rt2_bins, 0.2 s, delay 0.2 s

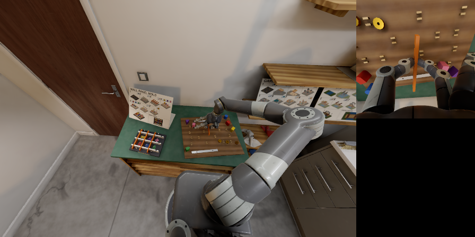R 586 -43 955, 0 9 -100, -1 100 9, 1, tips 0 -13 175, 30 122 160, 0 11 178, -30 127 155. Base. Camera 14 164 1792, 60 6 -79, 9 -100 0

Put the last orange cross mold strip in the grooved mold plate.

0 113 162 128 129 128 122 255 128 128 128 128 128 128 128 128 128 128 128 128 128 128 128
